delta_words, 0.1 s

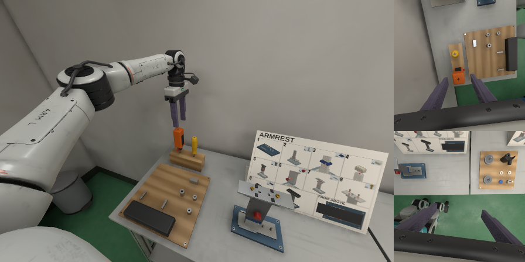R 461 227 -37, 0 100 0, 87 0 -49, 128. L -82 291 556, 0 100 1, -36 0 -93, 64. Base. Head 30 32. Camera 558, 0 53 85, 100 0 0

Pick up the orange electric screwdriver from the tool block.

R right 0 L left 11 down 17 away 10 tipaway 0 B500500500 E499500
